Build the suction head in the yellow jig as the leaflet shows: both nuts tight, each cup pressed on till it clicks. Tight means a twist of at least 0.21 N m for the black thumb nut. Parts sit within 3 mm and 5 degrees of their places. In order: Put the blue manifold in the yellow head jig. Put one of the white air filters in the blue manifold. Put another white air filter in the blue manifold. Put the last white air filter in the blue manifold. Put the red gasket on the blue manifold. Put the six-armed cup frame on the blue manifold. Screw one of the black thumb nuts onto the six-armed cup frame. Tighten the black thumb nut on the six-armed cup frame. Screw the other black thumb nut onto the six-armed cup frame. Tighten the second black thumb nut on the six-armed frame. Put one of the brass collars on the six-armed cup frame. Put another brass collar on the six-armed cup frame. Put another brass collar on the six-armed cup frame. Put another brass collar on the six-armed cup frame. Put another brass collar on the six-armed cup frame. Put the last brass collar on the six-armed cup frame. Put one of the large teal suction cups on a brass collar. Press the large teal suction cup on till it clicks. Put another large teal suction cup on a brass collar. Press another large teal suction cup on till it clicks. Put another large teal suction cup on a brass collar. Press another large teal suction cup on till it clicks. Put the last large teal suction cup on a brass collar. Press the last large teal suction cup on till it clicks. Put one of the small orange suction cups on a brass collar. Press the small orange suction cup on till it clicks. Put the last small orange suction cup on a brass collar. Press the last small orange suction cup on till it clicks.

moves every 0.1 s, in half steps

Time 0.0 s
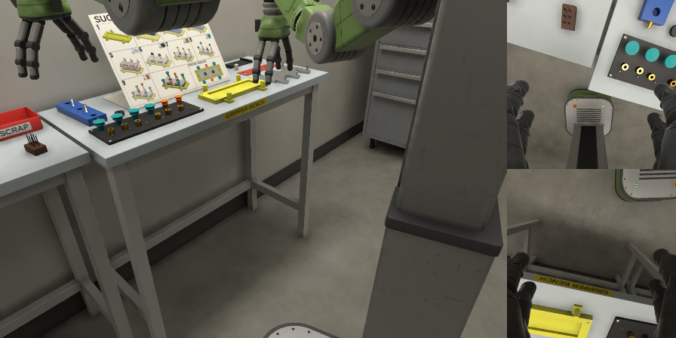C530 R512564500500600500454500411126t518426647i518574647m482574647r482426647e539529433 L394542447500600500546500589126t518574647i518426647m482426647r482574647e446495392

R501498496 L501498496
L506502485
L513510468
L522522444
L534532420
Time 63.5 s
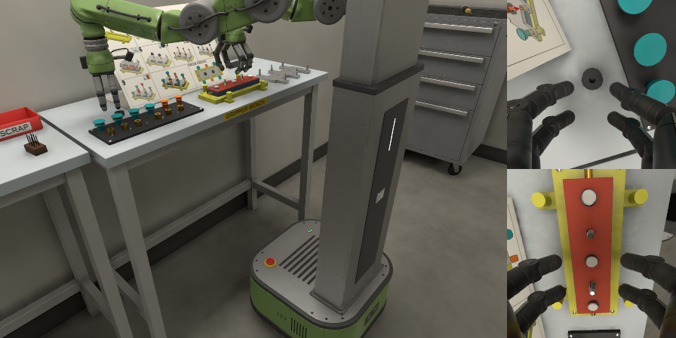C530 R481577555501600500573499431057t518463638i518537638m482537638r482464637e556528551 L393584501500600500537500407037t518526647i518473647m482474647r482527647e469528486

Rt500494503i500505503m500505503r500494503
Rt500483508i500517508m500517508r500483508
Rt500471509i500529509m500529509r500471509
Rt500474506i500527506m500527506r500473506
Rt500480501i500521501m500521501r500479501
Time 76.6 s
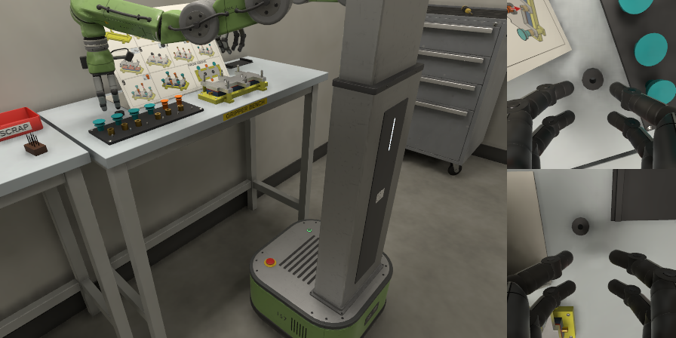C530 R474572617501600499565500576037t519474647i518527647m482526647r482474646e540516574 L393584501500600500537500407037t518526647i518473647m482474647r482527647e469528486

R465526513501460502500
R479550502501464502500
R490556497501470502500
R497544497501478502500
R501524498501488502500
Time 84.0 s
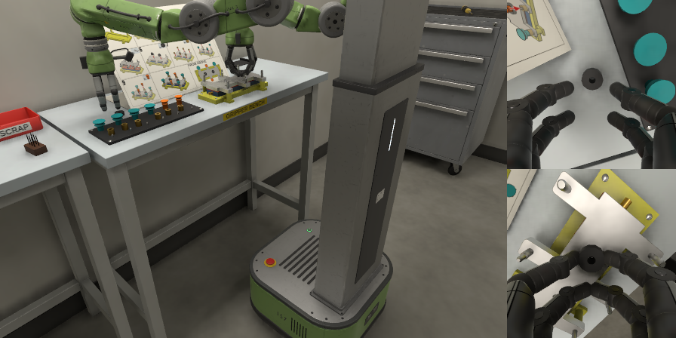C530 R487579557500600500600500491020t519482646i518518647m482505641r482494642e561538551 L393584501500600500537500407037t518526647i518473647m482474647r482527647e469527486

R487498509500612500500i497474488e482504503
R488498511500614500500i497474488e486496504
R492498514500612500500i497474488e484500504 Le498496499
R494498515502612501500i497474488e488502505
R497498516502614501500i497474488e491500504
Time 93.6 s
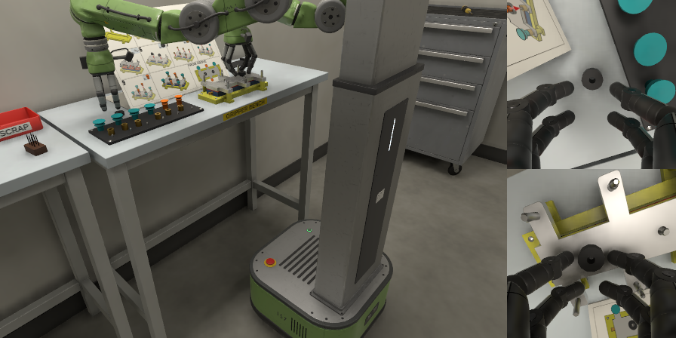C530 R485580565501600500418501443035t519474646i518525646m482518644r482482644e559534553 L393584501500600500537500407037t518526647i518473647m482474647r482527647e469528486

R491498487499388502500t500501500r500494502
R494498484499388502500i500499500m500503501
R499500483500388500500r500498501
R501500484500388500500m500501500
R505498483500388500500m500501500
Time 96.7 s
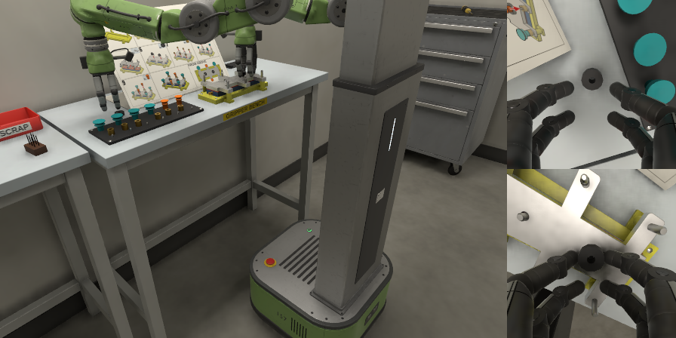C530 R492580561500600500520500598025t519479647i518521647m482517646r482484646e567531551 L393584501500600500537500407037t518526647i518473647m482474647r482527647e469528486

R494500484500614500500t500516493i500475489m500480491r500520490
R490498485500618500500i500477491m500486494r500514494
R487498488500620500500t500517494i500476490m500490496r500510496
R486498492500620500500m500490496
R485498496500620500500i500475490
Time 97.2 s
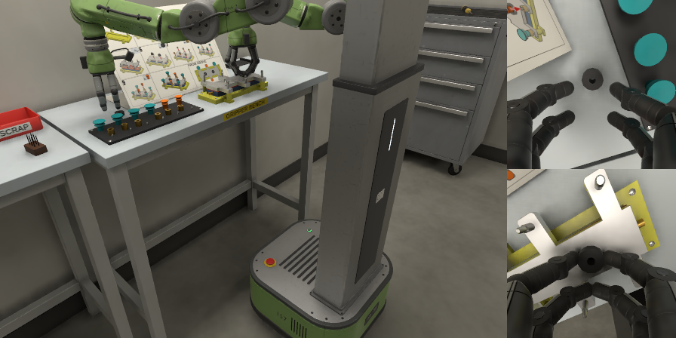C530 R488580557500600500597500523021t519481646i518519646m482506641r482495641e563536551 L393584501500600500537500407037t518526647i518473647m482474647r482527647e469528486

R484498499500620500500
R484498504500620500500
R485498508500620500500e479510502
R488500511500620500500e482502503
R490498514502620501500e488498505
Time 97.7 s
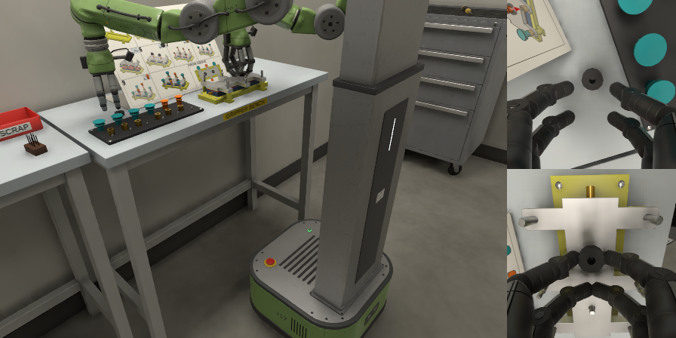C530 R484580559500600500566500424022t519482646i518519646m482506642r482495642e558540552 L393584501500600500537500407037t518526647i518473647m482474647r482527647e469528486

R493498517502618501500e490498505
R497500518500618500500e494498507
R501498519499620502500e498500506
R505498520500620500500e503500505
R509500519500620500500e505500506
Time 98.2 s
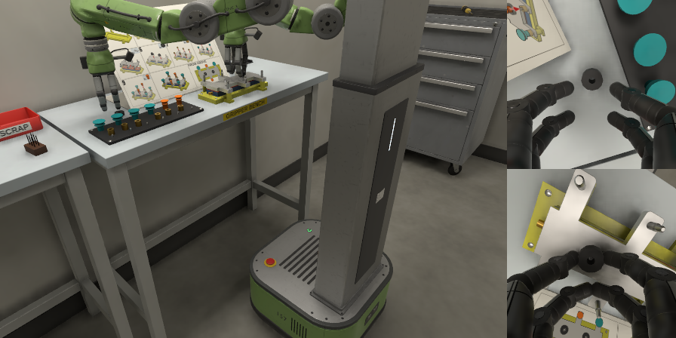C530 R483580563500600500464500407021t519481646i518519646m482506642r482495642e556540553 L393584501500600500537500407037t518526647i518473647m482474647r482527647e469528486

R512498516502620501500e508500502
R517498513502620501500e510502501
R519500512500620500500e512502501
R521500508500620500500e515502500
R522500504500620500500e515502498
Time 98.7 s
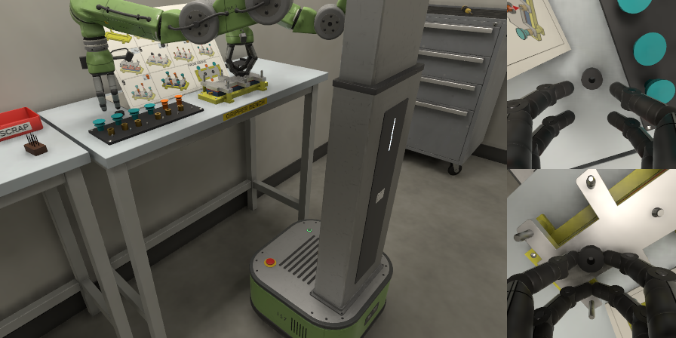C530 R487580566500600500401500488021t519481646i518519646m482506642r482495642e559540553 L393584501500600500537500407037t518526647i518473647m482474647r482527647e469528486

R521500500500616500500e516500496
R518500497500596500500e511502497
R514500496500570500500e509504498
R509500498500538500500
R506498500500514500500
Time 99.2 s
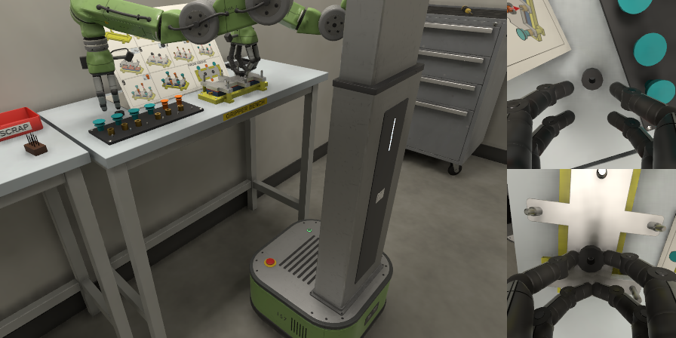C530 R490580565500600500419500559021t519481646i518519646m482506642r482495642e562541553 L393584501500600500537500407037t518526647i518473647m482474647r482527647e469528486

hold
hold
R504500501500494500500t500512496i500481493m500492497r500508497
R501500502500486500500t500504499i500493498m500497499r500503499
R499500504500466500500t500499500i500501500m500501500r500499500
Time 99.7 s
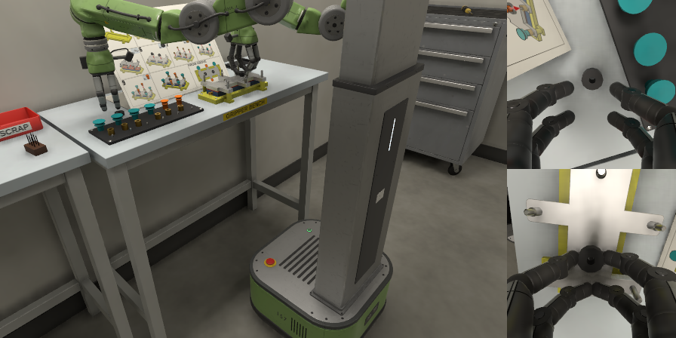C530 R490580565500600500418500557022t519481646i518519646m482506642r482494642e562541553 L393584501500600500537500407037t518526647i518473647m482474647r482527647e469528486

R496500505500444500500t500499500
R492500506500416500500t500499500i500502500m500502500r500498500
R487498502500396500500t500498500i500502500m500502500r500498500
R484498499500388500500t500496500i500504500m500507501r500493501
R485498496499386502500t500497500i500504500m500511503r500488503
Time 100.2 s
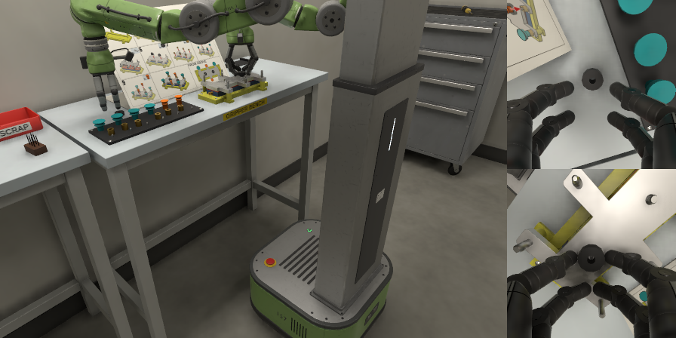C530 R487580566501600500401501484029t519477647i518522647m482510642r482491642e560537553 L393584501500600500537500407037t518526647i518473647m482474647r482527647e469528486

R486498492499384502500i500502500m500512503r500487503
R489498488499384502500t499500500m500510503r500490503
R491498487500386500500r500494502e495476496 Le498502499
R494500486500386500500m500504501r500496501
R497500482499386502500
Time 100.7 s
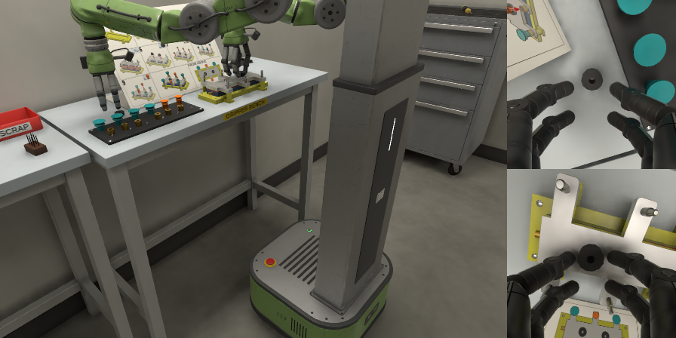C530 R483580563501600500464500407033t518476647i518525647m482523646r482477646e558531553 L393584501500600500537500407037t518526647i518473647m482474647r482527647e469528486

R501500482499386502500
R505498483500386500500
R509498484500386500500
R513498485500386500500
R514498487499386502500e514498496
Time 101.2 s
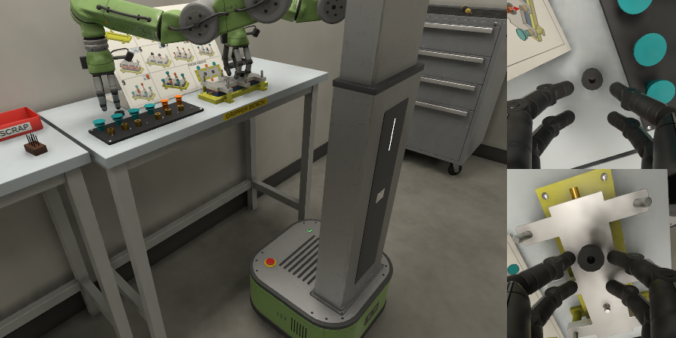C530 R484580559500600500562500422033t518476647i518525647m482524646r482476646e560528552 L393584501500600500537500407037t518526647i518473647m482474647r482527647e469528486

R516498488499386502500e515506498
R519500493500386500500e515508498
R520500495500386500500e515504498
R521500500500386500500e515502498
R522500504500386500500e515502500
